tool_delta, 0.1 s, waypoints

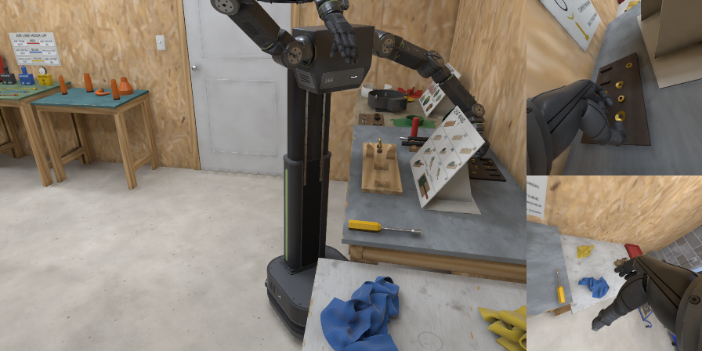R 219 177 1117, 0 100 0, 44 0 -90, 81, tips 13 -10 103, 18 89 104, 3 90 105, -11 90 102, -24 88 86. L 905 692 1566, -14 99 -3, -21 0 98, 18, tips 14 -18 90, 14 -61 92, 5 -37 62, -8 -34 55, -18 -33 50. Base. Camera 1595, -1 43 90, 100 3 0

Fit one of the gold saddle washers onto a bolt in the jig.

R500501500500500500500 L500500505501500489501t500500500i500500500m500500500r500500499l501500499 B500500499
